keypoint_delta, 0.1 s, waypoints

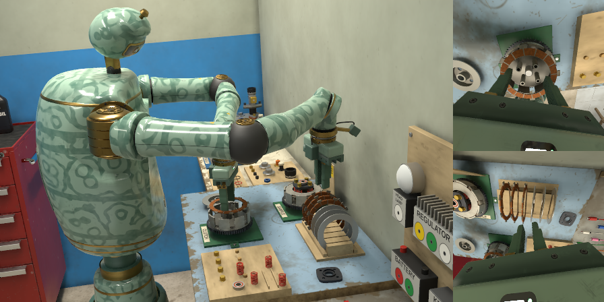R 215 494 1203, -1 100 8, 43 8 -90, 16. L -39 580 1308, 0 100 0, -25 0 -97, 65. Base. Camera 1519, -2 31 95, 100 7 0

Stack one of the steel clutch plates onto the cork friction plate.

R521543509515504483494498476 L500500500499499495502501503 B500500500
